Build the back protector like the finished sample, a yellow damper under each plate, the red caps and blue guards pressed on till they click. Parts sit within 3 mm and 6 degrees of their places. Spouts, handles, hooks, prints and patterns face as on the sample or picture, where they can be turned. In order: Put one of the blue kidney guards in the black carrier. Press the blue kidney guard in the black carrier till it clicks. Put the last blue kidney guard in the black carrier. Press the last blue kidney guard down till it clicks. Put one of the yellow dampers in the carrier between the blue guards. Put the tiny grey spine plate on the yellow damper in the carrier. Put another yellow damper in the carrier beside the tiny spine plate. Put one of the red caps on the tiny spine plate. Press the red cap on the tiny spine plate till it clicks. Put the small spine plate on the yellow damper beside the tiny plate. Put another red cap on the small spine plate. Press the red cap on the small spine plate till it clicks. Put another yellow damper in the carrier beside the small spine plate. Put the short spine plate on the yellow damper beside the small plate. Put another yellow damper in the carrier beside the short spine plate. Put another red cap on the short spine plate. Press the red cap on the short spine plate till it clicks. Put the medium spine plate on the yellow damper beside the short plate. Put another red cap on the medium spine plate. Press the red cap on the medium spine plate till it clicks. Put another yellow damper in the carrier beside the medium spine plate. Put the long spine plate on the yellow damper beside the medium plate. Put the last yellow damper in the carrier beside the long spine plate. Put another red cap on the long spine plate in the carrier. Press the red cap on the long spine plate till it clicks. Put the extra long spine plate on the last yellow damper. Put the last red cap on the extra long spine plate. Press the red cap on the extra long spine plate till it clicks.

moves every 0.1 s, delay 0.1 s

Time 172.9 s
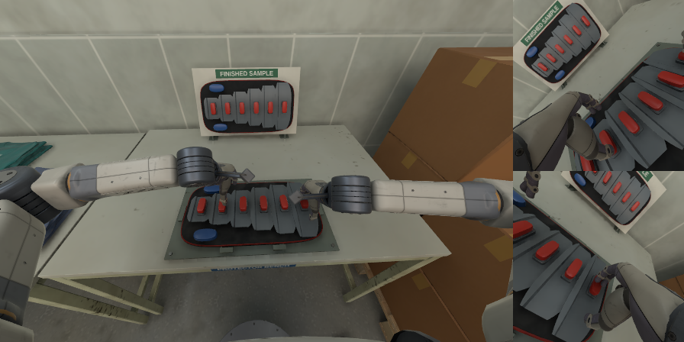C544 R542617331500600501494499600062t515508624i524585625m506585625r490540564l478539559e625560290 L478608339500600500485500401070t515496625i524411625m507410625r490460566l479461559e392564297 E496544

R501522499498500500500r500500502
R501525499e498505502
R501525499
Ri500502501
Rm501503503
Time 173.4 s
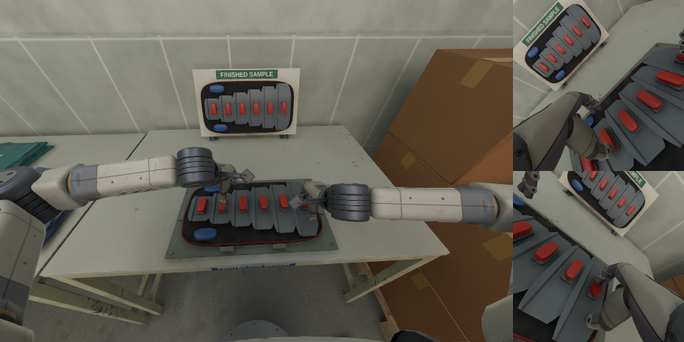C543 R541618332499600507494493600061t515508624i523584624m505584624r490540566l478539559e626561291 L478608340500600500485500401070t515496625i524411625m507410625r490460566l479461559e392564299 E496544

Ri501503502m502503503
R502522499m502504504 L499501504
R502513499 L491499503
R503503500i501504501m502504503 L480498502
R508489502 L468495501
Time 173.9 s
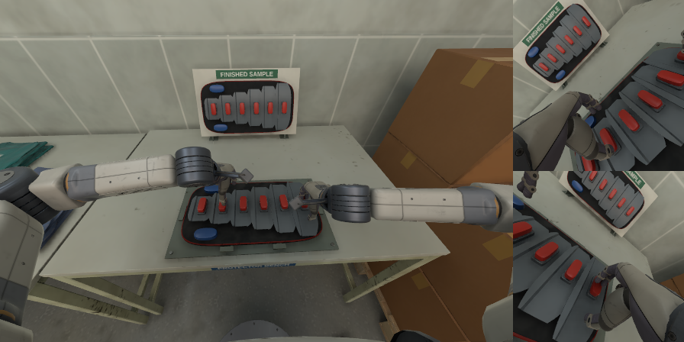C543 R541617332499600507494493600061t515508624i524585626m506585625r490540566l478539559e626561290 L476607339500600500485500401070t515496625i524411625m507410625r490460566l479461559e390564297 E496544

R517476503t500496500i500505500m501508502 L459492498e467490468
R528470504i500503499m500505499 L454489495e464488461
R538472505i499501499m499501498 L453489493
R541476506 L453491495
R539478507 L453492496
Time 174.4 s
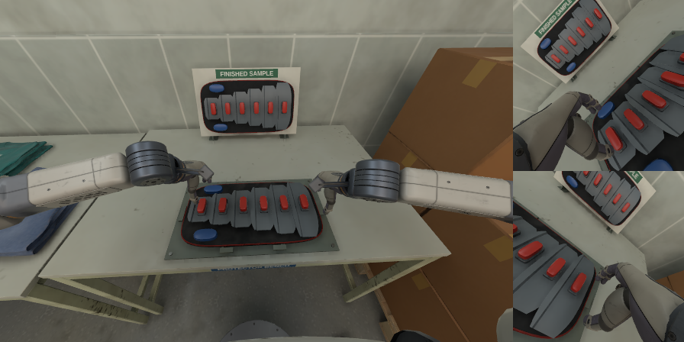C544 R553607332500600501494499600070t515505624i524590626m507591626r490540566l478539559e633555278 L454603337500600500485500401070t515496625i524411625m507410625r490460566l479461559e374560279 E496544

R533482506 L453491497
R524487504m500499500 L455491496
R512493502 L464493497
R504498501 L474496498
L486498499
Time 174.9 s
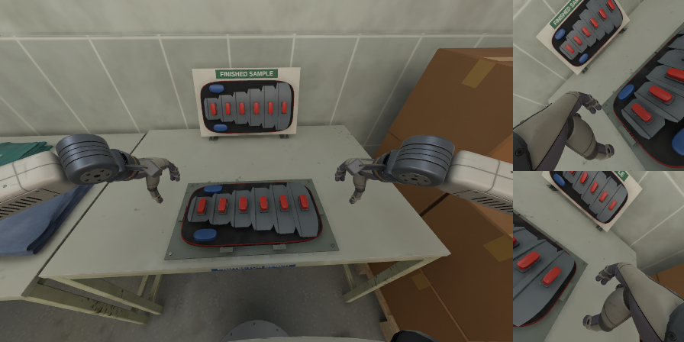C544 R568598335500600500494500600070t515505624i523589625m507589625r490540566l478539559e639553263 L431599335500600500485500401070t515496625i524411625m507410625r490460566l479461559e363557257 E496544

L495499500
hold
hold
hold
hold
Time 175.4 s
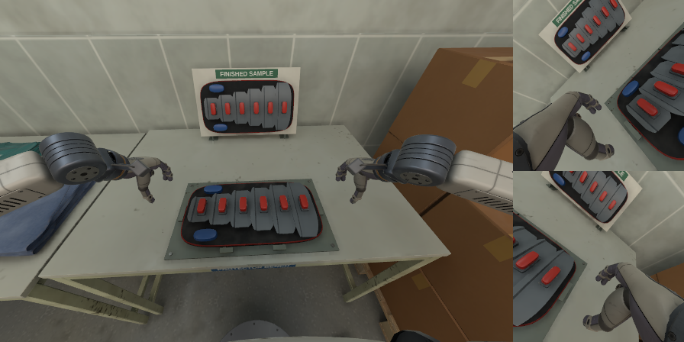C544 R568598335500600500494500600070t515505624i523589625m507589625r490540566l478539559e639553263 L427598334500600500485500401070t515496625i524411625m507410625r490460566l479461559e362557254 E496544

hold
hold
hold
hold
hold
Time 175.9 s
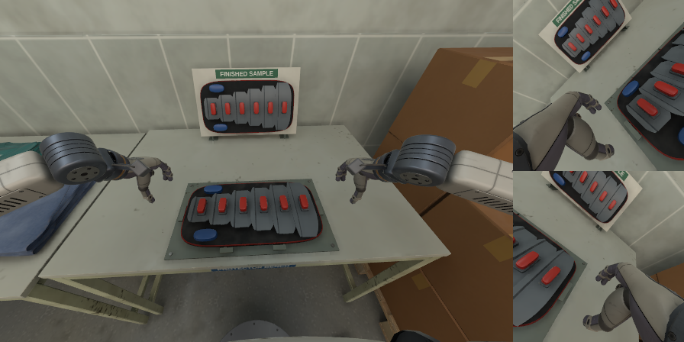C544 R568598335500600500494500600070t515505624i523589625m507589625r490540566l478539559e639553263 L427598334500600500485500401070t515496625i524411625m507410625r490460566l479461559e362557254 E496544

done
